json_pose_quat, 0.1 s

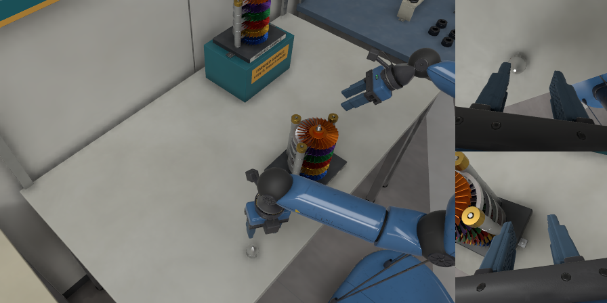R 501 -123 187, 60 37 -71, 52 -85 0, 43. L 440 327 97, 9 -2 -100, -55 -83 -4, 53. Base. Camera 179 725 1004, 43 -45 -78, -73 -68 -1
{"right": {"position": [0.501, -0.123, 0.187], "rotation": [0.105, -0.890, -0.248, -0.367], "gripper": 0.043}, "left": {"position": [0.440, 0.327, 0.097], "rotation": [0.006, -0.957, 0.287, -0.046], "gripper": 0.053}, "base": [0.000, 0.000, 0.000]}

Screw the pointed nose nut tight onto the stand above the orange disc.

{"right": {"position": [0.502, -0.123, 0.187]}, "left": {"position": [0.439, 0.348, 0.087], "rotation": [0.000, -0.997, 0.078, -0.020]}}
